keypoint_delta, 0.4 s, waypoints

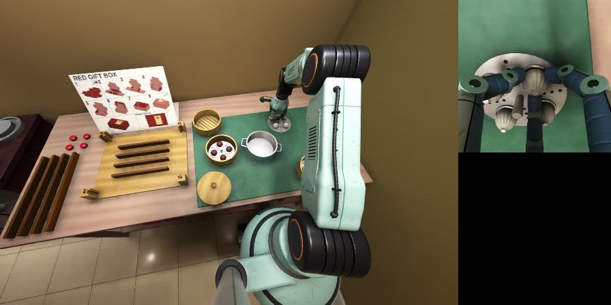R 257 670 605, 0 100 0, 64 0 77, 26, tips 0 -20 147, 18 10 146, -19 11 146. Base. Camera 705, 0 87 49, 100 0 0

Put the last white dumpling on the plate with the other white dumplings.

R500502500497499497503499504t500498500i502502500m498501500 B500500500
